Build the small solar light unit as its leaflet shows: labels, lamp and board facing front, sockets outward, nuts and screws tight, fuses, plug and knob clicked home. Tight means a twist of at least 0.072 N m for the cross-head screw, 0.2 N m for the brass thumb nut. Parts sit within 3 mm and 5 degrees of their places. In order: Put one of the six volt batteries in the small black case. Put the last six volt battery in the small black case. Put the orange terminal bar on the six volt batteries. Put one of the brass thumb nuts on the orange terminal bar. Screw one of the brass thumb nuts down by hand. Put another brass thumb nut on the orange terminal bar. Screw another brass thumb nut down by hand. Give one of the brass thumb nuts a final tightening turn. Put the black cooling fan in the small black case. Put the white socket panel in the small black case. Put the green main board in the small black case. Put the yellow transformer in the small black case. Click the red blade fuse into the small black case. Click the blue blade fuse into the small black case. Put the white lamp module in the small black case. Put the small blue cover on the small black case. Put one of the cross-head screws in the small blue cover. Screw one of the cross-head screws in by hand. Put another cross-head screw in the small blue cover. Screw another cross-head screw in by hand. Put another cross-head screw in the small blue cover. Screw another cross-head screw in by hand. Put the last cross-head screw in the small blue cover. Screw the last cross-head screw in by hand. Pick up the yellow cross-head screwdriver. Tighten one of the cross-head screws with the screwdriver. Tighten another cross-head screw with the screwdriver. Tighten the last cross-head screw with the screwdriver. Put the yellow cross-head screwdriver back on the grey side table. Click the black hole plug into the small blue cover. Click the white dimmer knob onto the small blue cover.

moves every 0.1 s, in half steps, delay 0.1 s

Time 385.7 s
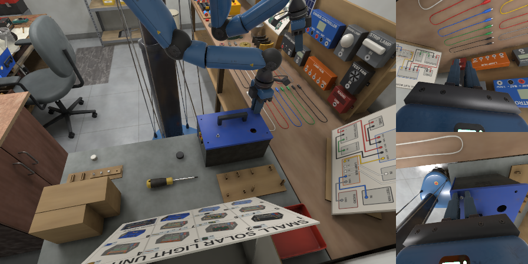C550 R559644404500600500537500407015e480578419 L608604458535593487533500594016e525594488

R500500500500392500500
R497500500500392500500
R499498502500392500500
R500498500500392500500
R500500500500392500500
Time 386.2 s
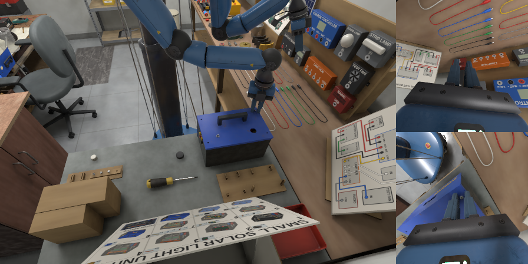C550 R559644404500600500599500486015e480578419 L608604459535593487533500594016e525594488

R500500500500392500500
R500500500500392500500
R500500500500392500500
R500500500500392500500
R500498500500392500500
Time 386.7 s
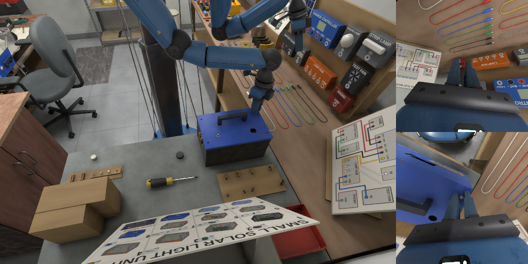C550 R559644404500600500562500578015e480578419 L608604459535593487533500594016e525594488

R498498499500392500500
R500500500500392500500
R499500502500392500500
R499500502500392500500
R500500500498392499500
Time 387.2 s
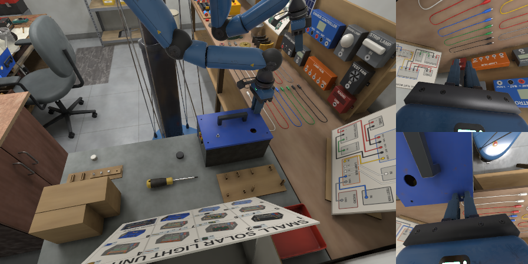C550 R559644404500600501463499593015e480578419 L608604459535593487533500594016e525594488

R500498500498390499500
R500500500500392500500
R500500500500392500500
R500498500500392500500
R500500500500392500500
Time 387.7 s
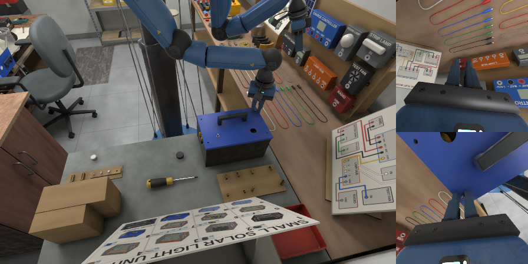C550 R559644404500600500401500515015e480578419 L608604459535593487533500594016e525594488

R500500500500392500500
R498500499500392500500
R499498502500392500500
R499498502500400500500
R500500500500438500500
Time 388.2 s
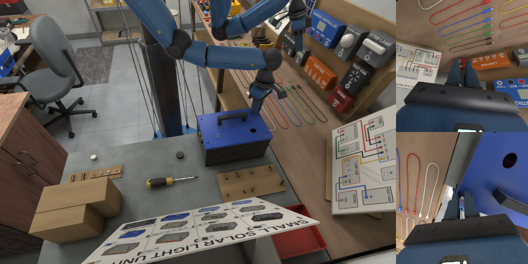C550 R559644404500600500438500422015e480578419 L608604459535593487533500594016e525594488

hold
hold
R500500500500500500500
hold
R500498500500500500485
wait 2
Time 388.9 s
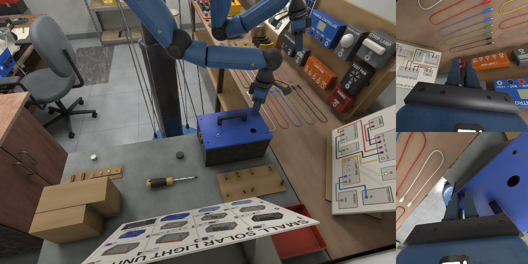C550 R559644404499600500462500408015e481578419 L608604459535593487533500594016e525594488

hold
R499500502500508500500
R499500502500546500500
R499500502500588500500
R499500502500604500500
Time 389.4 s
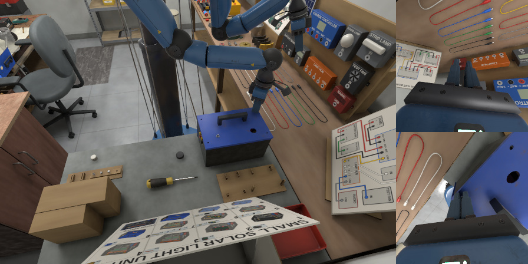C550 R559644404500600500448500415007e481578419 L608604458535593487533500594016e525594488

R499500502500608500500
R500500503500608500500
R500500503500608500500
R500500503500608500500
R502500501500608500500
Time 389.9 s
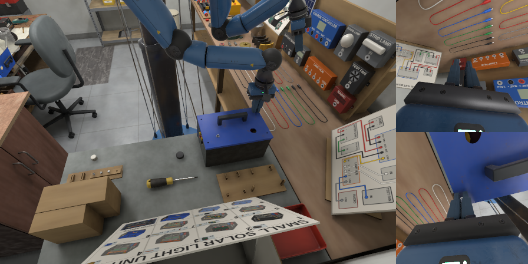C550 R558644404500600500400500501007e480578419 L608604458535593487533500594016e525594488

R503500503500608500500
R503500503500608500500
R504500501500608500500
R504500501501608498500
R504500501501608498500
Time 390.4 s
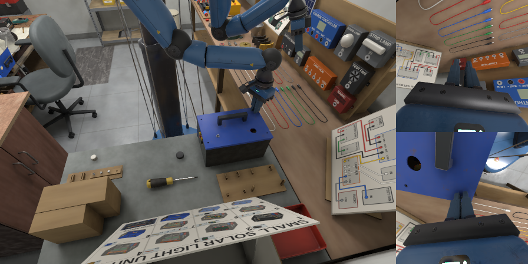C550 R558644404499600500451500587007e480578419 L608604459536593487533500594016e525594488

R504500501500608500500
R506500500498608499500
R506500500500608497500
R504500498500608497500
R504500498498608499500
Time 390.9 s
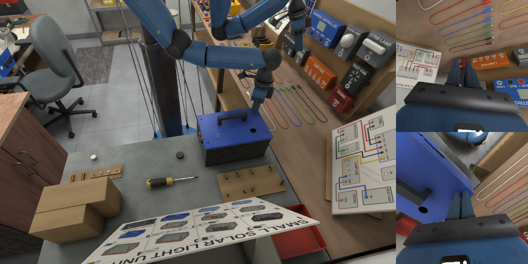C550 R558644405499600500551500586007e480578419 L608604459535593487533500594016e525594488

R504500498500608500500
R504500498500608500500
R503500497498610499500
R503500497498610499500
R503500497498608499500
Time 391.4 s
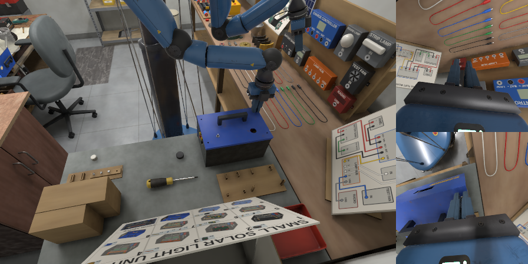C550 R558644405499600500600501499007e480578419 L608604459535593487533500594016e525594488

R503500497498608499500
R501500498498608499500
R500500497500608500500
R500500497500608500500
R500500497500600500500
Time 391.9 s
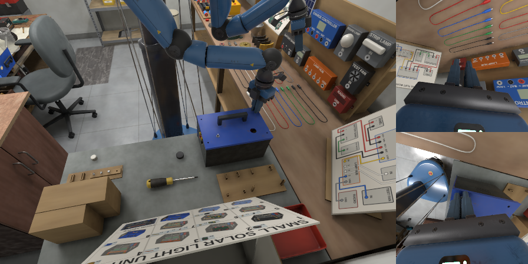C550 R559644405500600500549500413007e480578419 L608604459535593487533500594016e525594488

R498500499498562499500
hold
R500500500499504502500
hold
hold
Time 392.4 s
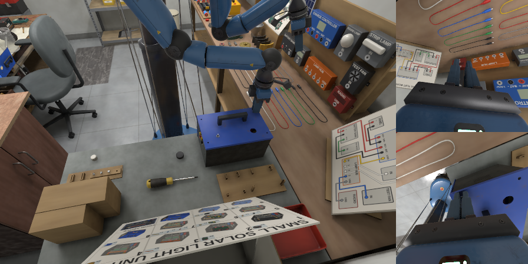C550 R559644404500600500503500400007e480578419 L608604459535593487533500594016e525594488

R500500500500498500510
R500500500500498500508
hold
hold
R500500500500492500500
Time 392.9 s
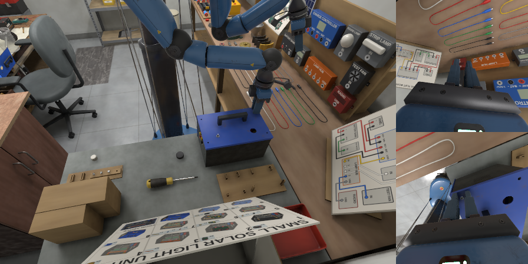C550 R559644404500600500503500400017e480578419 L608604459535593487533500594016e525594488

R500500500500452500500
R498500499500408500500
R498498499500388500500
R500498500500384500500
R500500500500384500500
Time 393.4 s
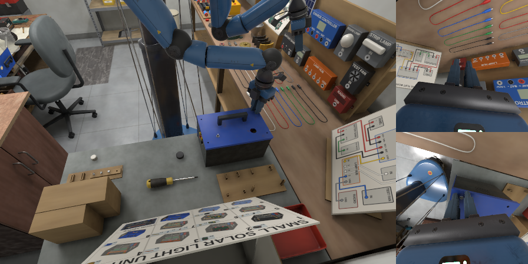C550 R559644404500600500567500426015e480578419 L608604459535593487533500594016e525594488

R499500502500384500500
R499500502502386501500
R500500500502386501500
R500498500500384500500
R500500500500384500500
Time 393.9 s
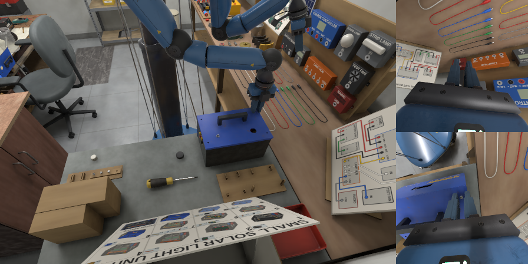C550 R559644404500600500599500517015e480578419 L608604459535593487533500594016e525594488

R500500500500384500500
R500498500500384500500
R499500502500384500500
R500500500500386500500
R500500500500386500500
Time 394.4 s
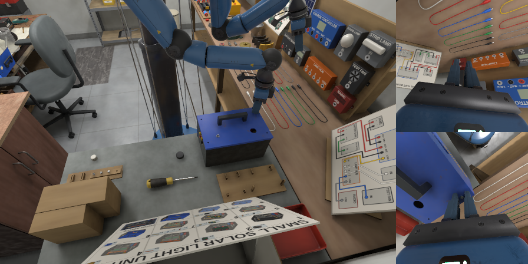C550 R559644404500600500517500599015e480578419 L608604459535593487533500594016e525594488

R500498500500384500500
R500500500500384500500
R500500500500384500500
R498500499500384500500
R498498499500386500500
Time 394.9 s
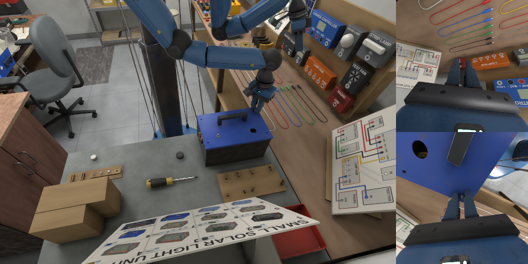C550 R559644404500600500419500558015e480578419 L608604459535593487533500594016e525594488

R499498502500386500500
R499500502500384500500
R500500500500384500500
R500500500500384500500
R500500500500384500500
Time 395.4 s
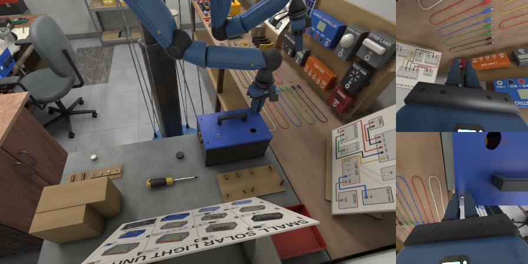C550 R559644404500600500412500453015e480578419 L608604459535593487533500594016e525594488

R500500500500392500500
R500498500501434498500
hold
R500500500500498500500
R500500500
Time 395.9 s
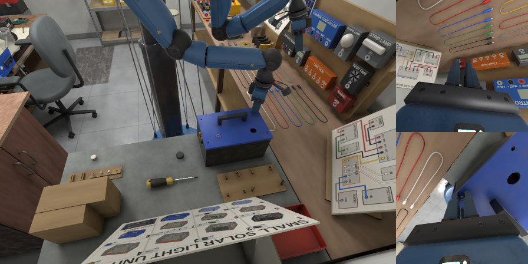C550 R559644404500600500457500410015e480578419 L608604459535593487533500594016e525594488

R500500500500500500485
hold
hold
hold
hold
hold
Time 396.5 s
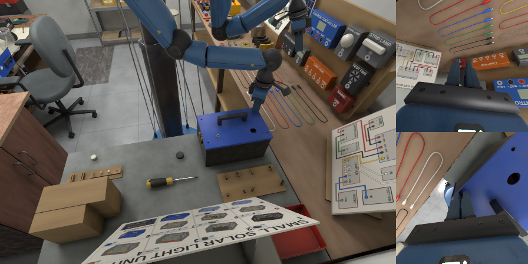C550 R559644404500600500457500410008e480578419 L608604459535593487533500594016e525594488

R499498502500508500500
R499498502500550500500
R499498502500594500500
R499498502500612500500
R499498502500614500500
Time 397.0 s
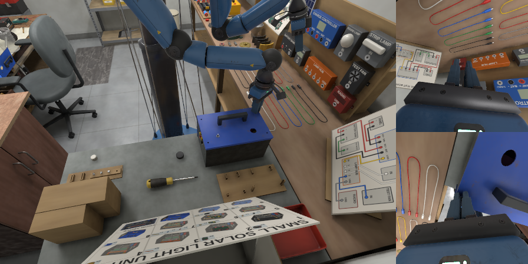C550 R559644404500600500419500441008e480578419 L608604458535593487533500594016e525594488

R500500503500614500500
R502500501500616500500
R502500501500616500500
R502500501500616500500
R503500503500616500500
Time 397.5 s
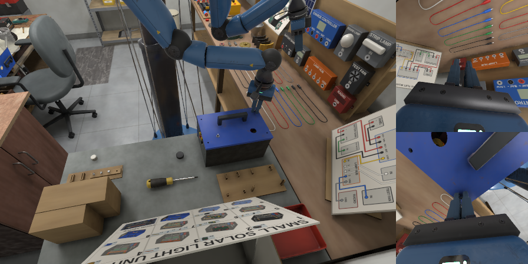C550 R558644404500600500411500546008e480578419 L608604458536593487533500594016e525594488

R503500503500614500500
R504500501501614498500
R504500501501616498500
R504500501500616500500
R506500500498616499500
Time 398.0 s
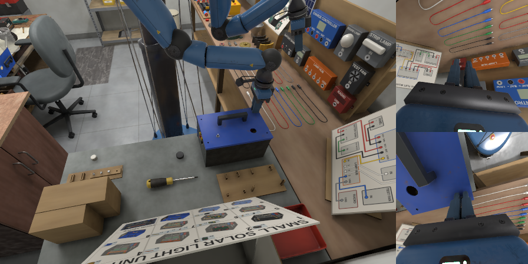C550 R558644404499600500502500600008e480578419 L608604459535593487533500594016e525594488

R504500498498616499500
R504500498500616497500
R504500498500616497500
R504500498498614499500
R503500497500614500500
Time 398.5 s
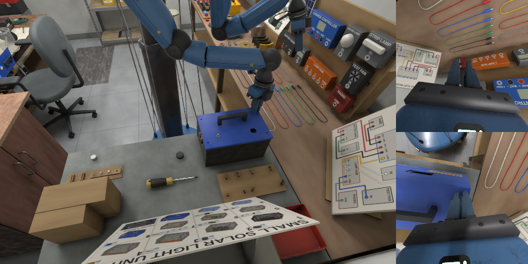C550 R558644405500600500591500541008e480578419 L608604459535593487533500594016e525594488

R503500497500616500500
R503500497498616499500
R503500497498616499500
R501500496498616499500
R500500497500616500500
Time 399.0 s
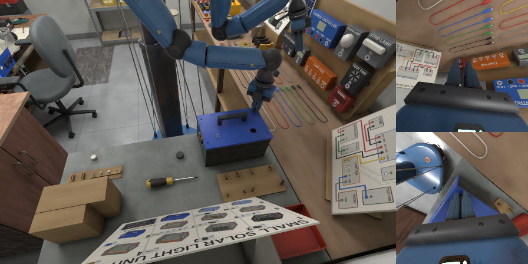C550 R559644405500600500577500437008e480578419 L608604459535593487533500594016e525594488

R500500497500616500500
R500500497499608502500
R498500499499566502500
hold
hold
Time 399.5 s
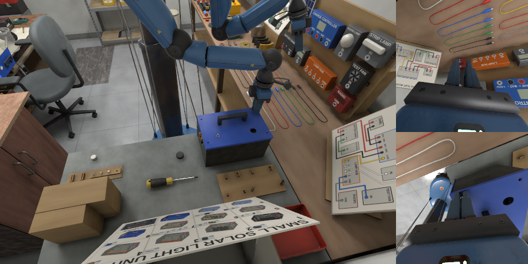C550 R559644404500600500503500400008e481578419 L608604459535593487533500594016e525594488

R498500499500500500500
R498500499500500500510
R498500499500500500507
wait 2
R500496500
R500480500
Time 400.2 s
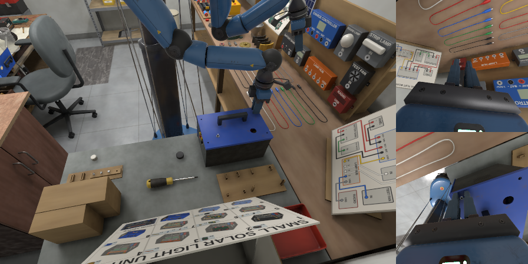C550 R558644404500600500503500400015e480578419 L608604458535593487533500594016e525594488

R497462500500498500500
R485440495500490500500
R469422490500480500507
R446428480500466500500
R421448472500454500500
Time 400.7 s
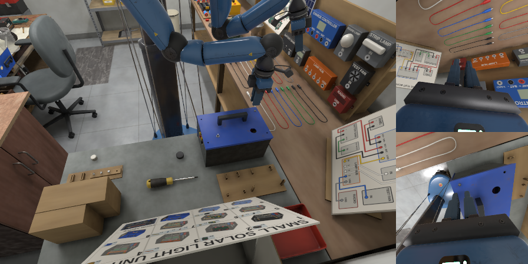C550 R554629403500600500514500401015e477580418 L609604459535593487533500594016e525594488

R404474465500444500500
R393496462499434502500
R392510460500432503500
R392518460500432503500
R391522462499432502500
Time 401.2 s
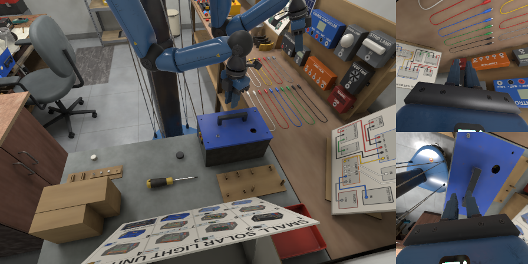C550 R526625393501600500566500425022e456589419 L608604458535593487533500594016e525594488

R391522462499432502500
R392520460500434500500
R392520460500434500500
R392522460499432502500
R392522460499432502500
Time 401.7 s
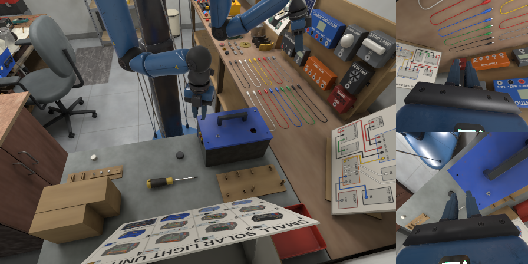C550 R496631382501600501598499480022e434594425 L608604459535593487533500594016e525594488

R392522460499432502500
R392522460499432502500
R392520460499434502500
R392520460497434503500
R392522460497432503500
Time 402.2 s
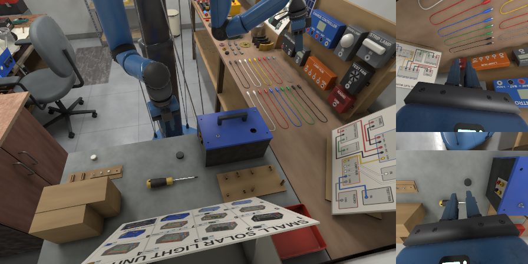C550 R466637371501600501590499543022e424593436 L608604459535593487533500594016e525594488

R392522460499432502500
R390522459499432502500
R390522459499434502500
R390522459497434503500
R392524460497434503500
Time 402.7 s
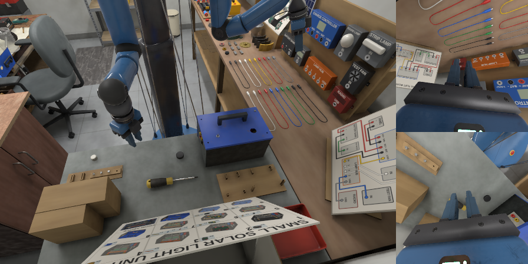C550 R436643360501600501546499589022e428593440 L608604459535593487533500594016e525594488

R396536462499436502500
R401548463499438502500
R414566469499446504500
R430582474499458504500
R455584482499472502500
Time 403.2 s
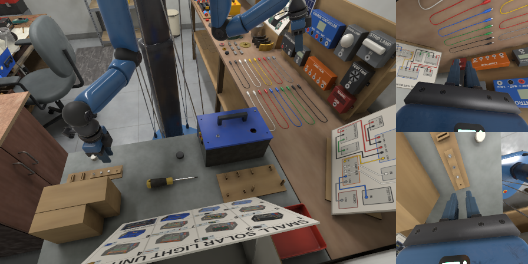C550 R410657351500600501491499600022e430594429 L608604459535593487533500594016e525594488

R477574491499484502500
R488554495
R496534499
R500516500
R500504500
